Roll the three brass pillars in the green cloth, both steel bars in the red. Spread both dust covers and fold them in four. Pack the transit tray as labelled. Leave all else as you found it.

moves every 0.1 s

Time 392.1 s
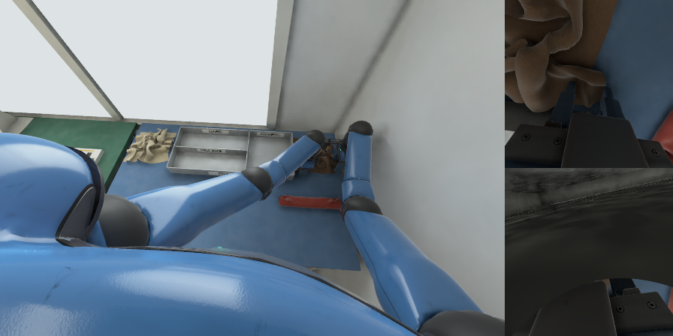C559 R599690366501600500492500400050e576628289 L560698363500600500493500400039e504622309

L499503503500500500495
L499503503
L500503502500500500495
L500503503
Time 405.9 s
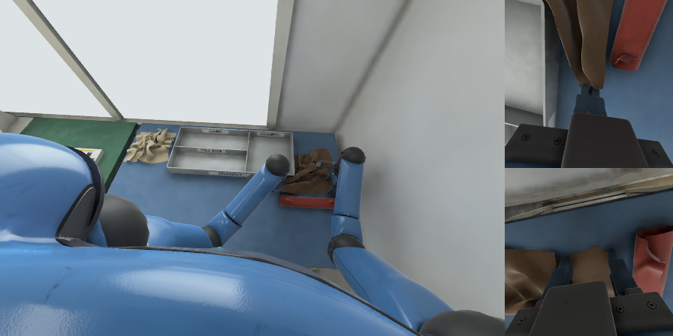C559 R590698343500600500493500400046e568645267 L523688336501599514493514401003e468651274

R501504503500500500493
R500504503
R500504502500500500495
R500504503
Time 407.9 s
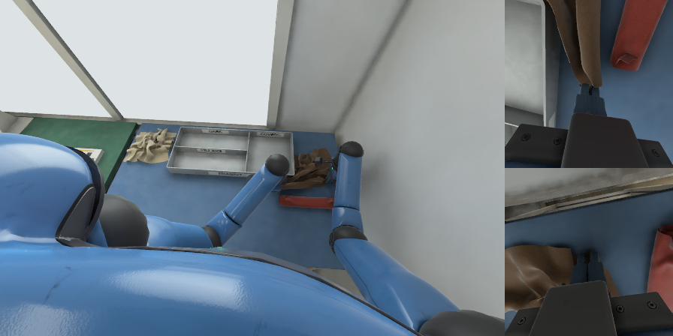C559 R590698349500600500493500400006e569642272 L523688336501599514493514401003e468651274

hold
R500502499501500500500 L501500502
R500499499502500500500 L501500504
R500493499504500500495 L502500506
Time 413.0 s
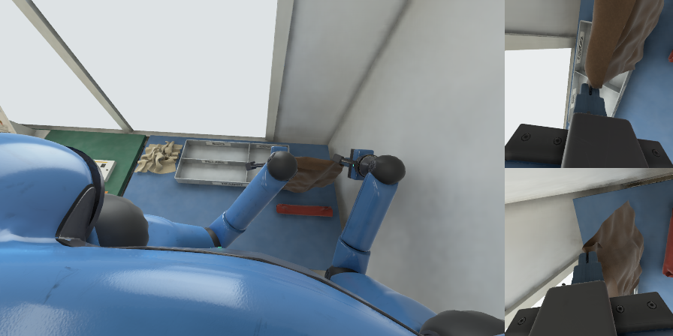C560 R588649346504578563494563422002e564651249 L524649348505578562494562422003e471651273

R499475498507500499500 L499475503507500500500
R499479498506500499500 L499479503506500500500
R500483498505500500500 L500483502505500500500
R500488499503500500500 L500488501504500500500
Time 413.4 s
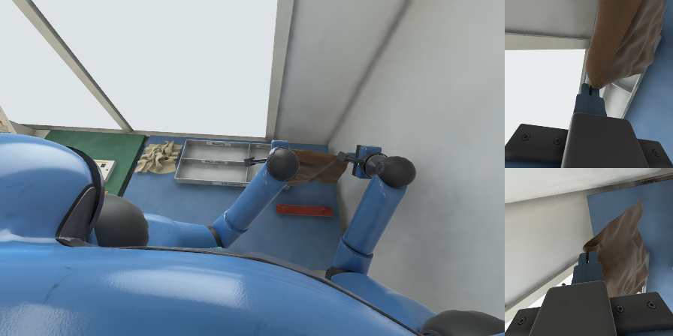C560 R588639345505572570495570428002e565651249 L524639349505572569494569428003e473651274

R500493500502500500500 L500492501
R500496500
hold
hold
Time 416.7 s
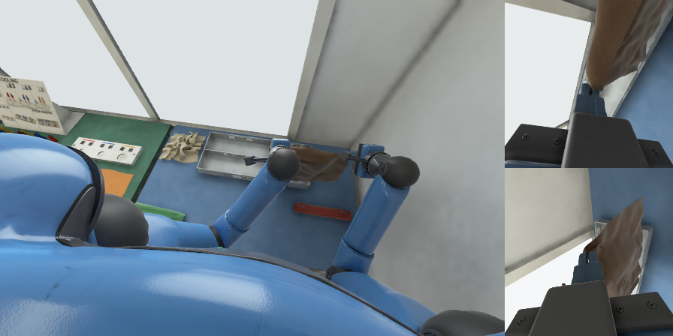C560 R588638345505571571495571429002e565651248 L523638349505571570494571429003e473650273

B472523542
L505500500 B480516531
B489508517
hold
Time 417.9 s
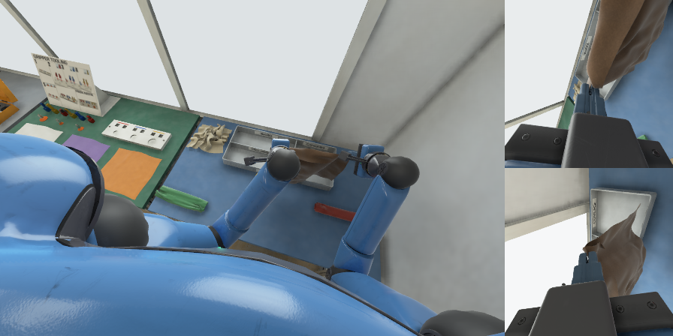C559 R588637345505570571495571430002e565651249 L524637350505571571494571430003e473650274

hold
hold
hold
hold
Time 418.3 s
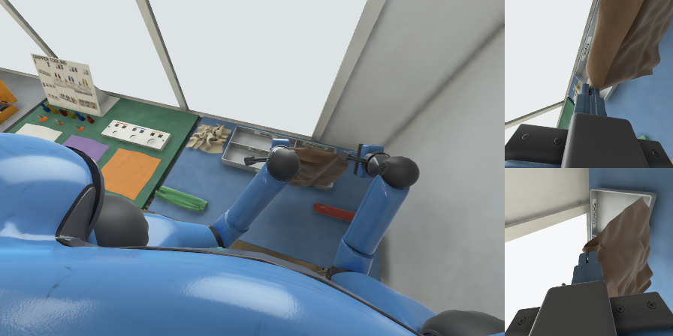C560 R588638345505571571495571430002e565651249 L523637350505571571494571430003e473650274

hold
hold
hold
hold
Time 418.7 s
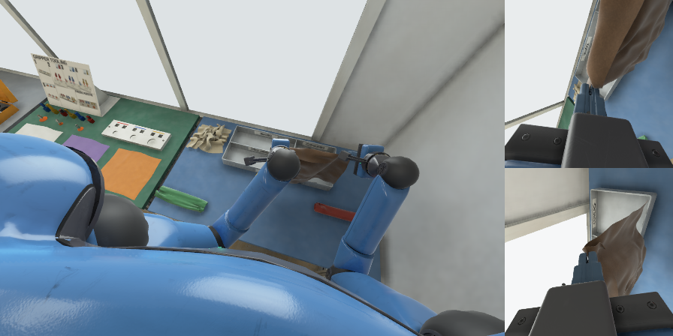C560 R588638345505571571495571430002e565651249 L523637350505571571494571430003e473650274

hold
hold
R500499500500499499500
R500500500500498498500
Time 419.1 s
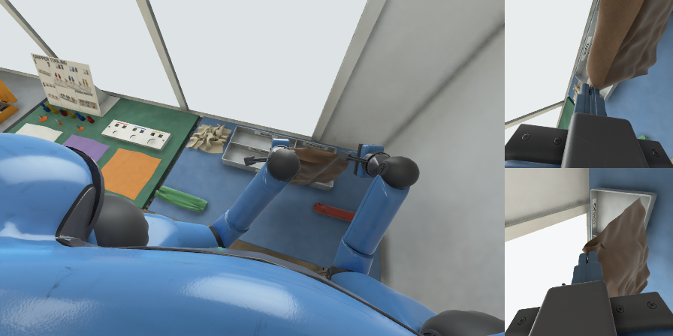C559 R588637345505571571496571430002e565651249 L523637350505571571494571430003e473650274

R499501500500497497500 L499500501
R498501500499496496500
R498500500499494494500 L498501501500501500500
R498500500499492493500 L498501502
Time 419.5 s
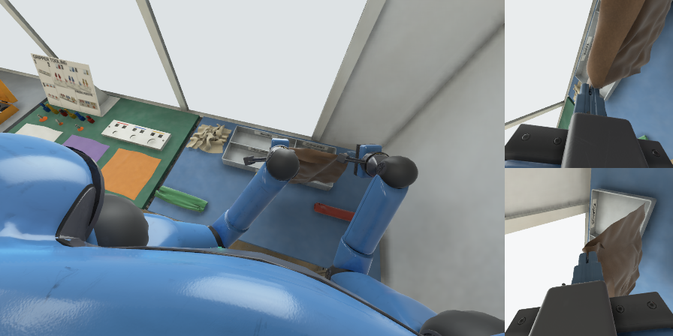C560 R587638345505571570505570429002e565651249 L523638350505571570494571430003e473651274

R497501500498491492500 L497501503500501500500
R497501500498490490500 L497501503
R496501500498488489500 L497501503500501500500
R496502500498487489500 L497501503
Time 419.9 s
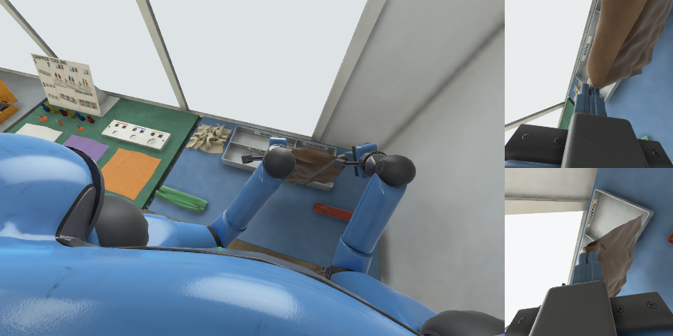C560 R586638345504572569526566429002e565651249 L522638351506571570493570429003e472651274

R496502500498488488500 L497501503500501500500
R496501500498488488500 L497501503499502500500
R496501500498487488500 L497502503
R496502500497487488500 L497502503500501500500
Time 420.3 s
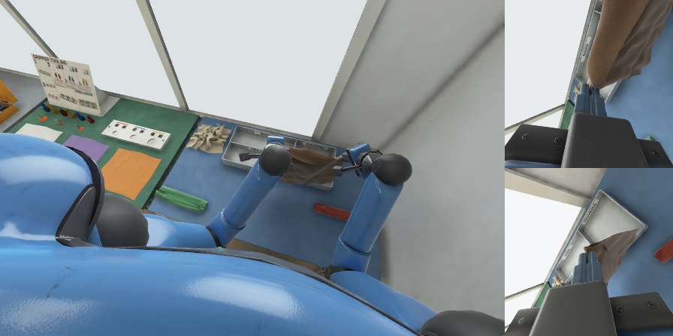C560 R585639345504574568551557435002e564651250 L521639353508572569491570429003e471651274

R496502500497487488500 L496502504500501500500
R496501500498487488500 L496501503500501500500
R497501500498488488500 L497501503500501500500
R497502500498488488500 L497501503500502500500
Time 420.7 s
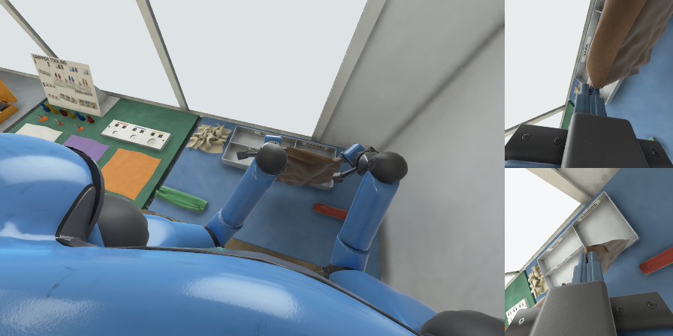C560 R583640345505575566572543445002e564651251 L519640354509572569490570429003e470651274

R496502500498487488500 L497502503
R496502500498487488500 L497502503500501500500
R496501500497488488500 L497501503500501500500
R497501500497488488500 L497501503499501500500
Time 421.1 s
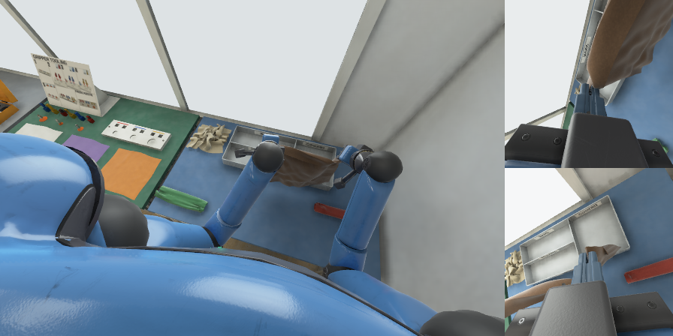C560 R581641345507576564588526459002e563651251 L518641356510572569488569429003e468651274

R497502501498487489500 L497501504499501500500
R496502500498487489500 L497501504500501500500
R496502500498487488500 L496502503500501500500
R497501500498487488500 L496502503500502500500
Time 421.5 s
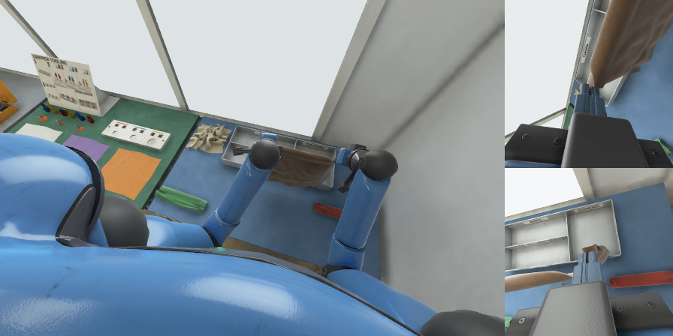C560 R580642346508577563597509477002e562651251 L516642357511573568487569429003e468651274

R497501500498488488500 L497501503
R497501500498488488500 L497501503500501500500
R497502500498487488500 L496502503
R497502500498487487500 L496502503500501500500
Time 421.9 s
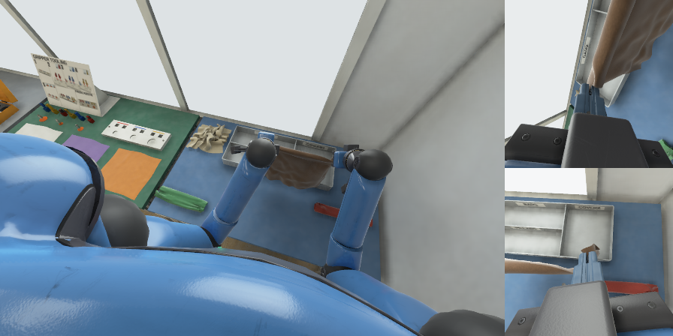C560 R578643346509577563600491497002e562651251 L515642359513573567486569429003e467652274

R497502500497488487500 L496501503500501500500
R498501500497488488500 L496501504500501500500
R498501500498487488500 L495501504
R498501500498487487500 L495502504500501501500
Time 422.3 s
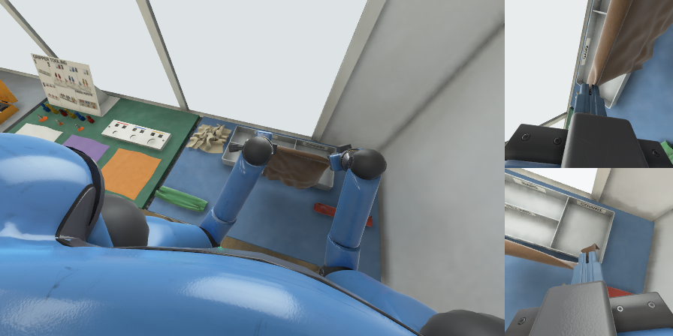C560 R576644346511578562595473517002e561651251 L514643360515573567484568429003e466652274

R499501500498488487500 L495502503
R499501500498488487500 L495502503499500501500
R499501500498488487500 L494501504499500500500
R499501500497488487500 L494501505500501500500
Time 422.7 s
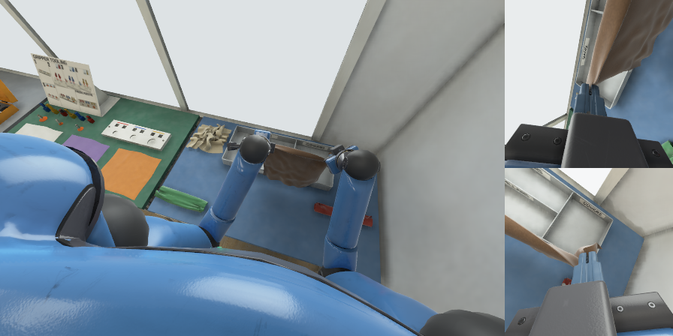C560 R575644347513577562583457535002e560651250 L513644362517574566483568428003e465652275

R499502500497488487500 L494502504
R500502500498488487500 L493502504500500501500
R500502499498488486500 L493501504500500501500
R501501499498488486500 L493501504500500501500
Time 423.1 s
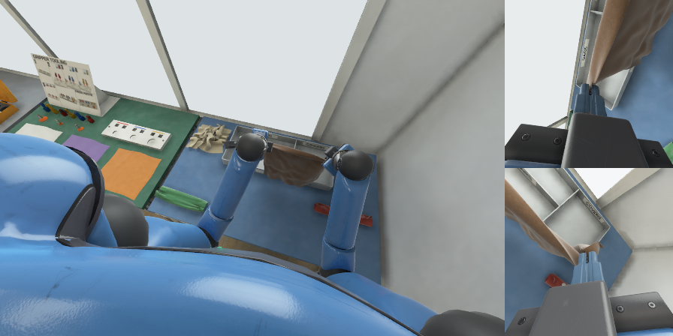C560 R573645347515576563566445551002e559651249 L512645363519574565481567429003e465652275

R501501499497488486500 L493502504
R501502499497488486500 L492502505500500501500
R502502499497489487500 L492501505
R502501499498490488500 L492501505
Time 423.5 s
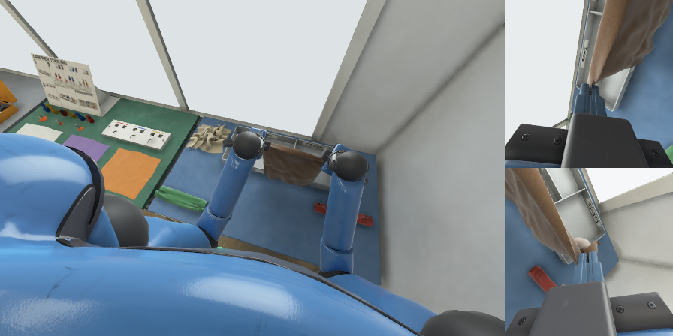C560 R571646347516576563544437564002e558651248 L511646364521574564480567429003e464652275

R503501499498491489500 L492501504501499502500
R504501498498493490500 L492501504
R504501498498495491500
R504501498499496493500 L493500503500499502500
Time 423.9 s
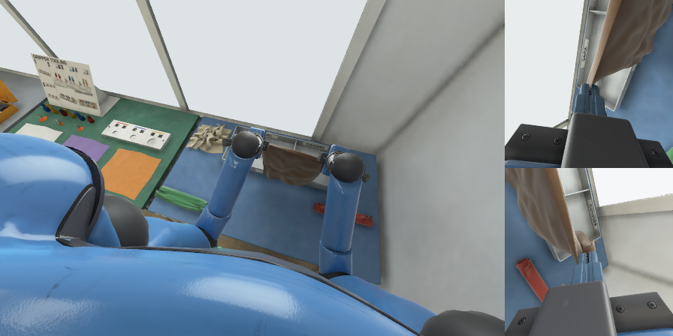C560 R570646348517575564527434570002e558652247 L510646365521574564479567429003e464652275

R505501498499498495500
R505500498499499496500 L494500503
hold
hold
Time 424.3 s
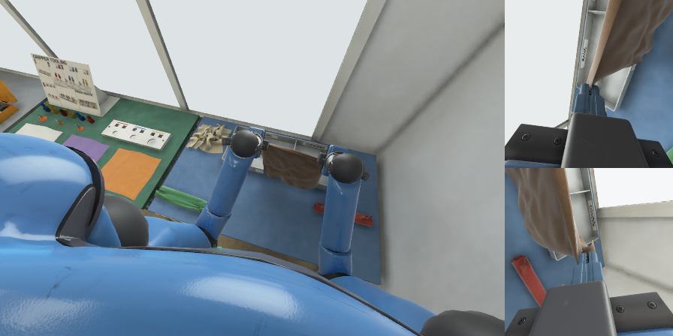C560 R570646348517574565522433571002e558652247 L510646366521575563478567429003e464652275

R506501498
hold
hold
hold
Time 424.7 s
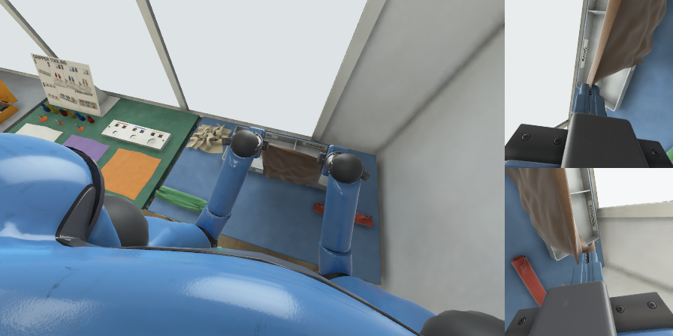C560 R570646348517574565522433571002e558652247 L510646366521575563478567429003e464652275

hold
hold
hold
hold
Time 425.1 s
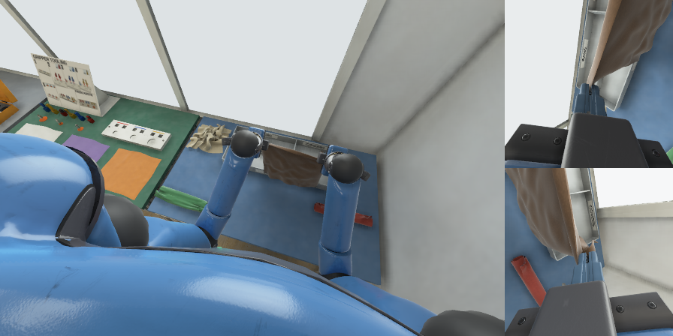C560 R570646348517574565522433571002e558652247 L510646366521575563478567429003e464652275

hold
hold
hold
hold
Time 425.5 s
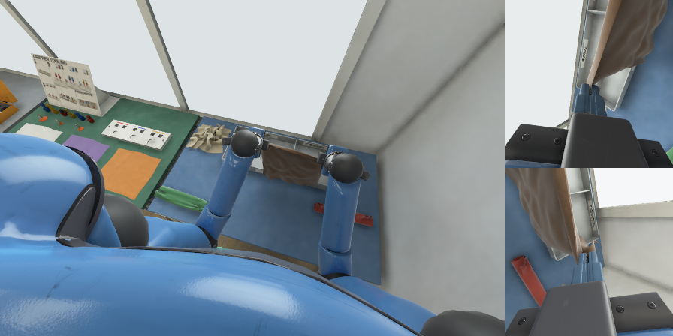C560 R570646348517574565522433571002e558652247 L510646366521575563478567429003e464652275

hold
hold
hold
hold
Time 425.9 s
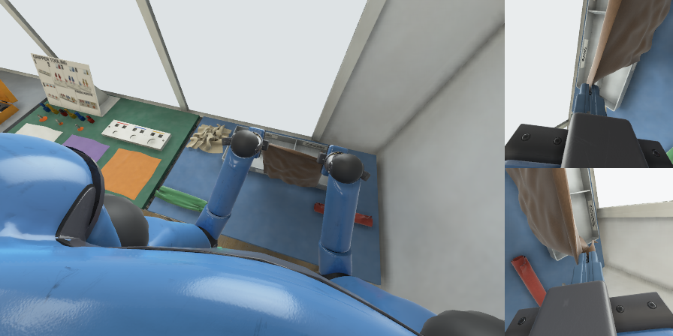C560 R570646348517574565522433571002e558652247 L510646366521575563478567429003e464652275

hold
hold
hold
hold
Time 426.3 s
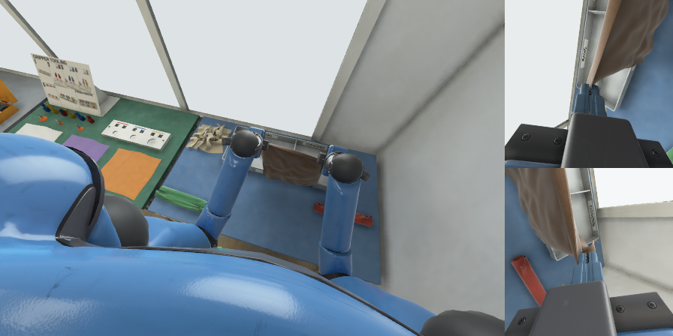C560 R570646348517574565522433571002e558652247 L510646366521575563478567429003e464652275

hold
hold
hold
hold
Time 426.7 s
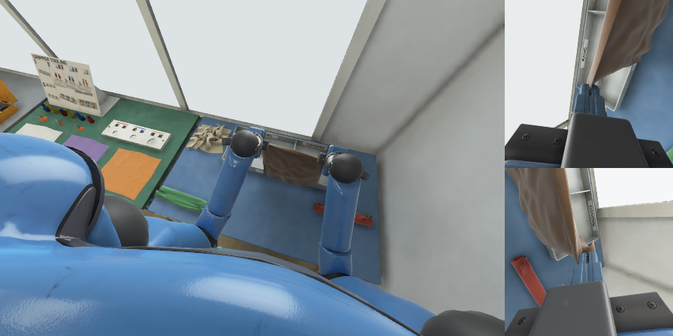C560 R570646348517574565522433571002e558652247 L510646366521575563478567429003e464652275

hold
hold
hold
hold
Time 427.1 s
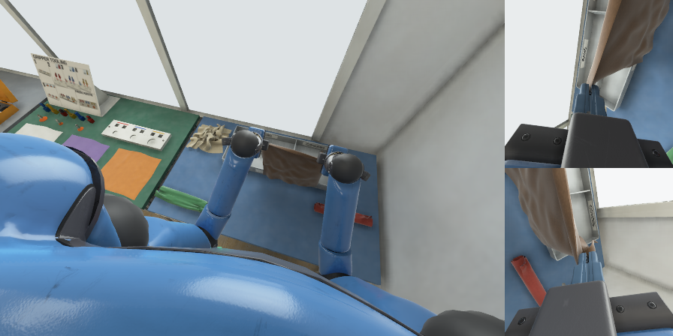C560 R570646348517574565522433571002e558652247 L510646366521575563478567429003e464652275

hold
hold
hold
hold
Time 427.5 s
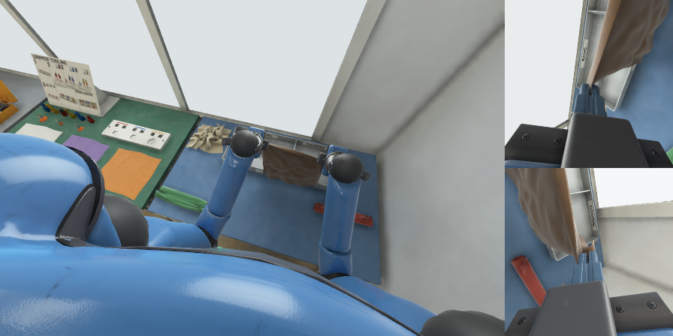C560 R570646348517574565522433571002e558652247 L510646366521575563478567429003e464652275

hold
hold
hold
hold
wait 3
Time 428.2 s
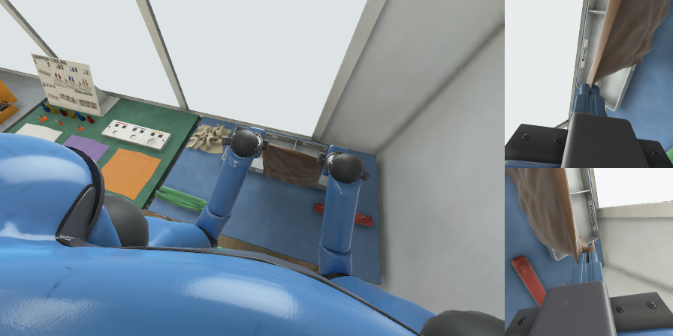C560 R570646348517574565522433571002e558652247 L510646366521575563478567429003e464652275

R505500498499503499500
R505500498500505501500 L495499502
R504500498501508503500 L496500502
R503500499501510506500 L497500501
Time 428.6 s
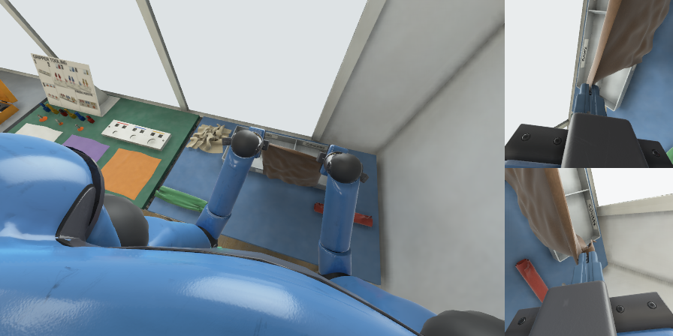C560 R569646348518574564531434568002e558652247 L510646366521575563478567429003e464652275

R502500499502513509500
R501500499503514510500 L498499501
R501500499503515511500 L499500500
R501500500503515511500 L499500500
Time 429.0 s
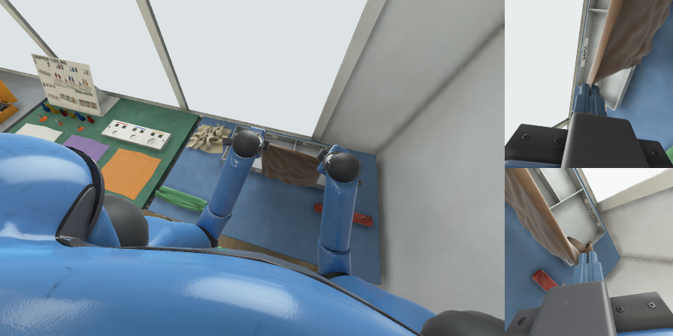C560 R569646348519575564554438557002e558652247 L510646366520575564478567429003e464652275

R500500500504515512500
R500499500504515512500
R501499500504514512500 L500500500
R501500500504514512500
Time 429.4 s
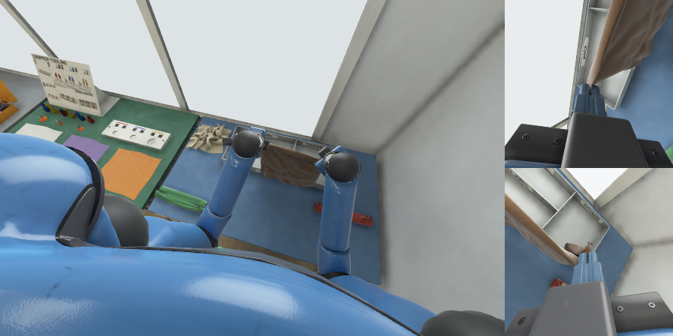C560 R569646348519574564575447539002e558652247 L510646366519575564478567429003e464652275

R501500499504514512500
R500499499503514512500
R500499500503514512500
R500500500504514512500
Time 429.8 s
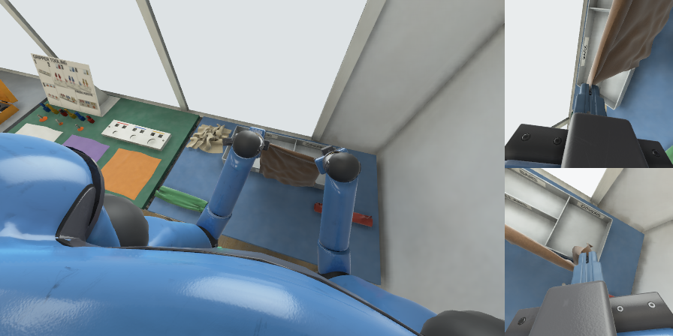C560 R569646348519575564590460519002e557652247 L510646366519575564478567429003e464652275

R500500500504514512500
R500500500504514512500
R500500500503514512500
R500500499503514512500
